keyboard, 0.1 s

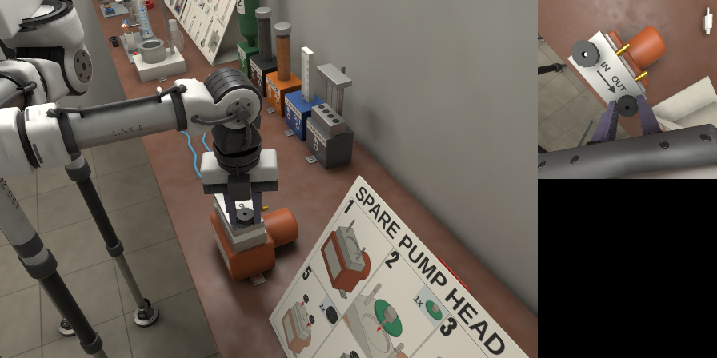R -67 517 502, -1 100 1, 100 1 2, 29. Base. Camera 662, -4 66 75, 100 5 0

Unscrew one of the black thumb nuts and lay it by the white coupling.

> q13 x10
